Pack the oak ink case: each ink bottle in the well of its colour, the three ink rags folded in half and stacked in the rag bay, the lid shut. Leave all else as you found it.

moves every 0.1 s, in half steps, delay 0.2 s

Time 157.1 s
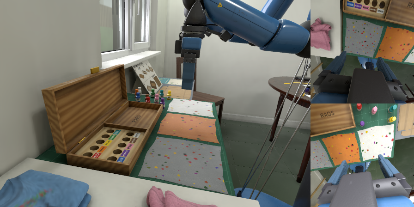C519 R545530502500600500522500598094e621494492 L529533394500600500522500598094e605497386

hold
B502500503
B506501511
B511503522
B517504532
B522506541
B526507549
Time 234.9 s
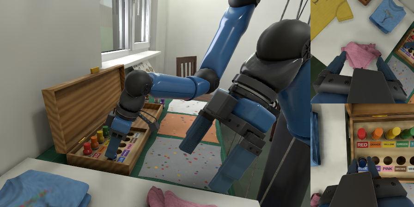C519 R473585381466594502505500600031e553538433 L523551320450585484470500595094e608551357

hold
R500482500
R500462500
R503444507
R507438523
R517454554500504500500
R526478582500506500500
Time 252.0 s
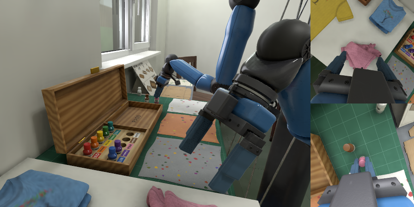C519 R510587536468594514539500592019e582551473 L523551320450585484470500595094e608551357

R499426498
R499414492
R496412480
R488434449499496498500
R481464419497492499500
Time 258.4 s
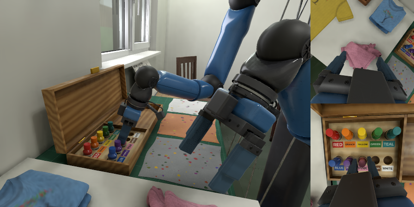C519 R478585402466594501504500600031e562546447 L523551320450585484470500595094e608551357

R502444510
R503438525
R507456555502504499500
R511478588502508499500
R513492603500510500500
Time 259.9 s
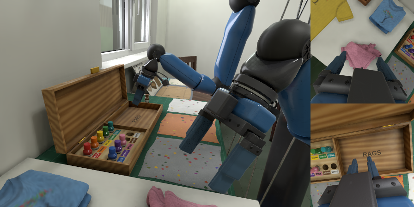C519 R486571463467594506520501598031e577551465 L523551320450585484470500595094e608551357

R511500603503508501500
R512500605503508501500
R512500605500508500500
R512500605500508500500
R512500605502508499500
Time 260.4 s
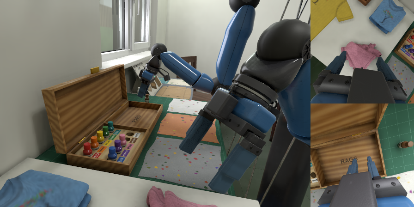C519 R490571492467594509527500596031e579551468 L523551320450585484470500595094e608551357

R511498603502510499500
R511498603502510499500
R512504605502510499500
R511512599500508500500
R508532570500506500500
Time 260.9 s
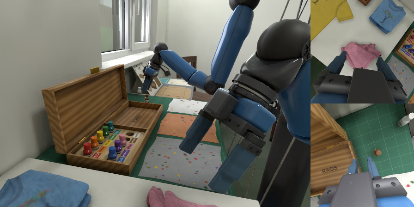C519 R493572520468594512535500594031e574550475 L523551320450585484470500595094e608551357

R504552537
R501554514
R501542502503500501500
R499530498
R499520498
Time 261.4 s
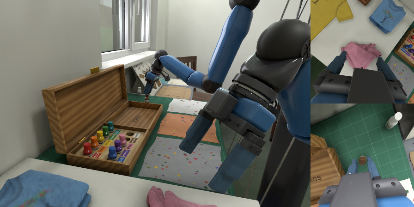C519 R495582534469594512538501592031e573550479 L523551320450585484470500595094e608551357

R500510500
R500504500
R500502500
hold
hold
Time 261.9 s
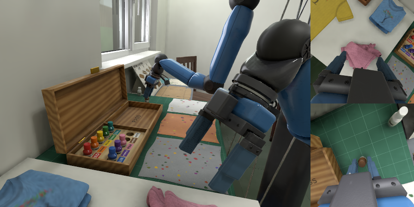C519 R495586534468594513538500592031e574550478 L523551320450585484470500595094e608551357

R500498500500500500494
hold
R500500500
hold
R500500500500500500494
hold
R500500500500500500494
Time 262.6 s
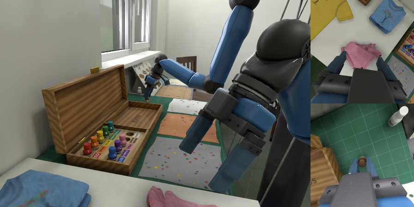C519 R495587534468594513538500592020e574550478 L523551320450585484470500595094e608551357

hold
hold
hold
R500480500
R500460500
R500440500
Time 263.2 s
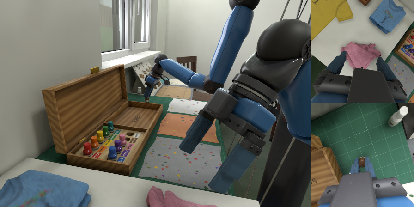C519 R495586533468594513538500592019e574550478 L523551320450585484470500595094e608551357

R501424497
R500410489
R496410474
R493438440499496498500
R490470409499490498500
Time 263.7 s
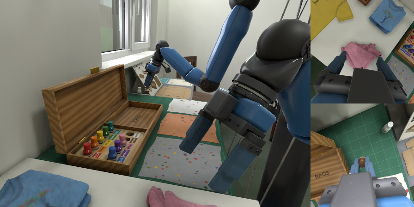C519 R494566532468594513538500592019e570549481 L523551320450585484470500595094e608551357

R488490395500490500500
R487498391498490501500
R487502391498490501500
R490502392500490500500
R490500392500490500500
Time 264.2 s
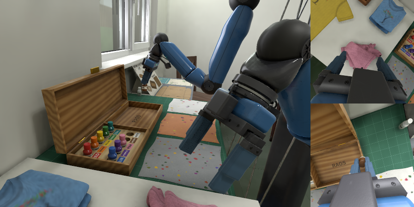C519 R491560506468594511531500595019e571550475 L523551320450585484470500595094e608551357

R487500391497492499500
R487500391498492501500
R487500391498490501500
R488500393498490501500
R488500393498490501500
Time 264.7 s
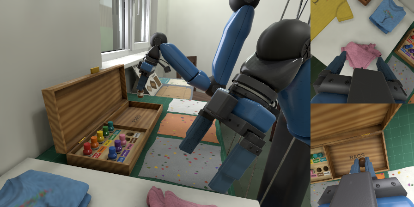C519 R488560477467594509523499597019e573551468 L523551320450585484470500595094e608551357

R488500393500490500500
R488500393500490500500
R487500391497490499500
R487498391498492501500
R487498391498492501500
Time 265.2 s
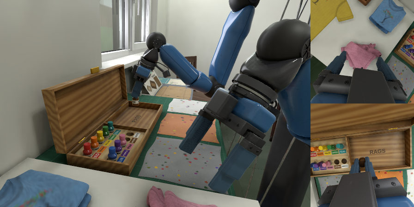C519 R484560447466594506514499599019e569550461 L523551320450585484470500595094e608551357

R488502393498490501500
R489512397500490500500
R491526407500492500500
R493548440498494501500
R496564474
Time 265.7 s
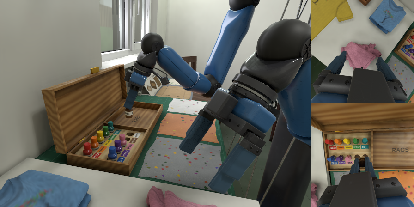C519 R481562418466594503506499600019e562547451 L523551320450585484470500595094e608551357

R498560494
R501546502
R501532502
R501522502
R500510500
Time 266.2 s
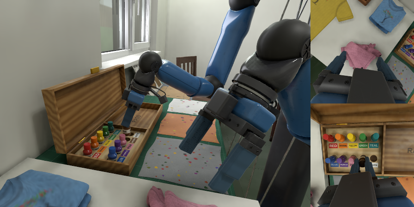C519 R480576412466594502504500600019e564547451 L523551320450585484470500595094e608551357

R500504500
hold
hold
hold
R500500500
R501502502
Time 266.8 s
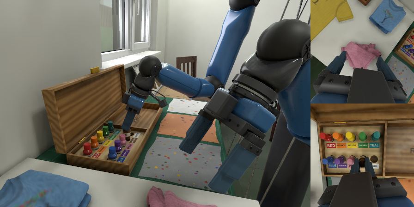C519 R480579412466594502504500600019e565548451 L523551320450585484470500595094e608551357

R501504502
R500504500
R500506500
R500508500
R500510500
R500510500
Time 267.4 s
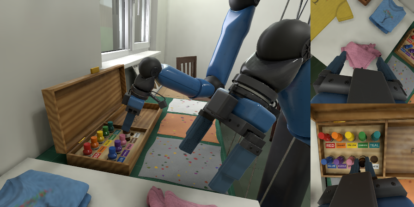C519 R480580412466594502504500600019e566548452 L523551320450585484470500595094e608551357

R502510499
R503510501
R501510502
R500512500
R500510500
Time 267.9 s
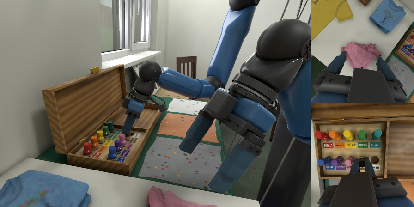C519 R480583412465594502504500600019e566548452 L523551320450585484470500595094e608551357

R502506499
hold
hold
hold
R500502500499500498515
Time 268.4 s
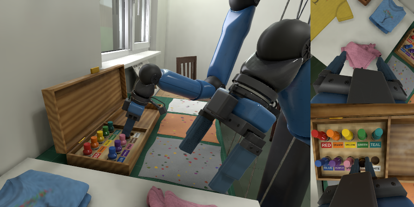C519 R480585412465594502504500600019e567548452 L523551320450585484470500595094e608551357

R500502500499500498512
hold
hold
hold
hold
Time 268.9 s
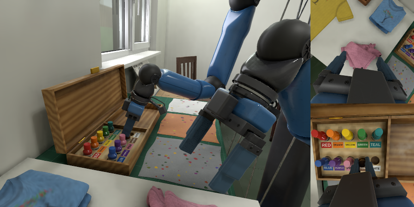C519 R480585412466594502504500600027e567548452 L523551320450585484470500595094e608551357

hold
hold
R500480500
R501460502
R500444511
R501438525
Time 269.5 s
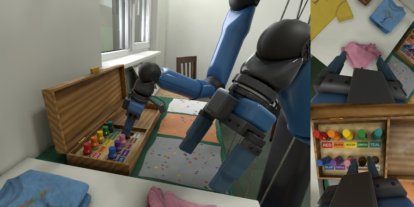C519 R480582412466594501504500600031e566548452 L523551320450585484470500595094e608551357

R502454559500506500500
R504478591500510500500
R506494607502510499500
R507498609502510499500
R506500607500510500500
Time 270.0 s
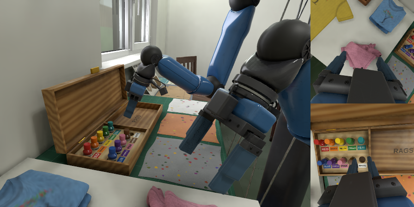C519 R481571428466594503509500600031e567549455 L523551320450585484470500595094e608551357

R506500607500510500500
R506500607503512501500
R506500607502512499500
R506500607502510499500
R507500609500510500500
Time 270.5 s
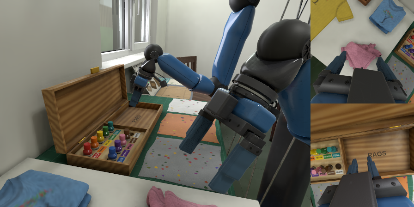C519 R483571457466594506519500598031e574551463 L523551320450585484470500595094e608551357

R506500607501510502500
R506500607503510501500
R506500607502510499500
R504500608502510499500
R504500608502510499500
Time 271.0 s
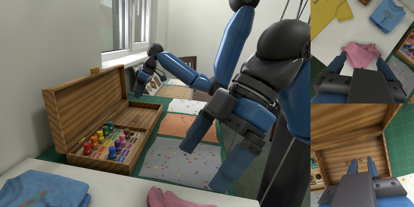C519 R485571487467594509527500596031e575551468 L523551320450585484470500595094e608551357

R506500607502510499500
R504498608500512500500
R502498607500512500500
R497500607
R493500606
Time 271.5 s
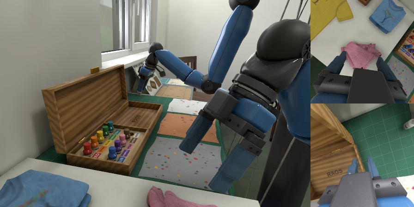C519 R486571517468594512537501593031e570550475 L523551320450585484470500595094e608551357

R488498606
R488498606
R486498605
R484500605
R486502605
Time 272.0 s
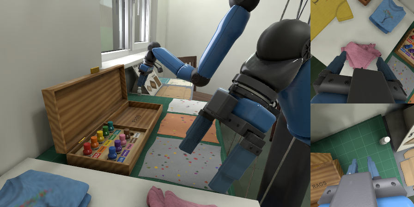C519 R484572546469594512538501592031e561544489 L523551320450585484470500595094e608551357

R488508600
R489530571
R494552539
R497554514
R499544503
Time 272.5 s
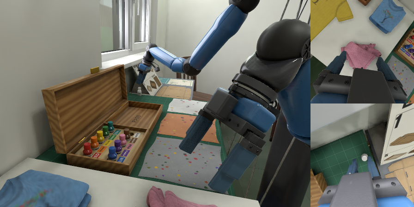C519 R481577571469594512538501592031e553535505 L523550320450585484470500595094e608551357

R499532498
R499522498
R499512498
hold
hold
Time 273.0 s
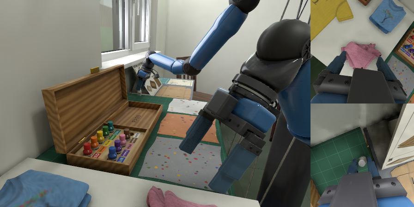C519 R481586572469594513538500592031e553535505 L523551320450585484470500595094e608551357

R500500500
hold
hold
R500498500500500500494
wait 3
R500500500500500500494
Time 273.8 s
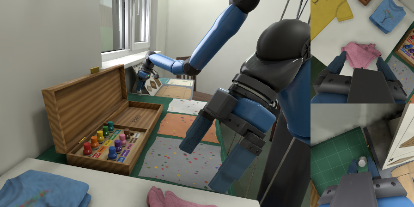C519 R481586572469594513538500592029e553535505 L523551320450585484470500595094e608551357

hold
R500500500500500500494
hold
hold
hold
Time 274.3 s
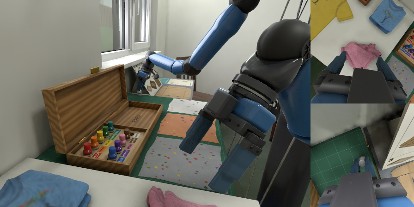C519 R481586572469594513538500592019e553535505 L523551320450585484470500595094e608551357

R500482500
R500462500
R500442500
R501426497
R501412491500500500500
R503410480
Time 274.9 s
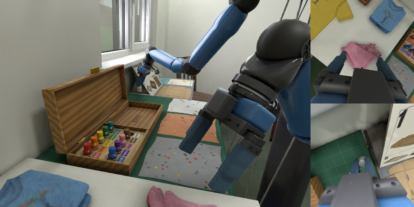C519 R481577572469594513538500592019e553534506 L523551320450585484470500595094e608551357

R508436450
R512466418
R517488401
R515498397
R514502395
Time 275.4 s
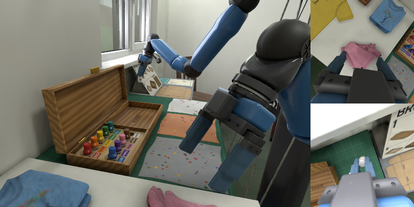C519 R483560558468594514538500592019e553537501 L523551320450585484470500595094e608551357

R516502395
R514502395
R511502397
R508502396500496500500
R504500395500492500500
